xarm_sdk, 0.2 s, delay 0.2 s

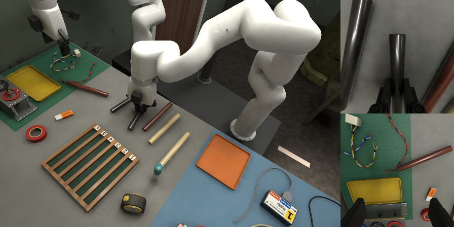R 491 -355 189, 0 0 -100, 0 100 0, 89. L 392 -30 38, 0 0 -100, -33 95 0, 19. Camera 805 327 705, -55 -30 -78, -62 77 14
right.set_servo_cartesian([490.5, -354.9, 188.8, -179.9, 0.0, -180.0])
right.set_gripper_position(850)
left.set_servo_cartesian([391.5, -30.0, 37.6, 179.9, -0.2, -160.9])
left.set_gripper_position(182)

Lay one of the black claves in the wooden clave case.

right.set_servo_cartesian([490.4, -354.9, 188.9, -179.9, 0.0, -180.0])
left.set_servo_cartesian([440.6, -8.1, 86.0, 180.2, 0.0, -165.2])
left.set_gripper_position(88)
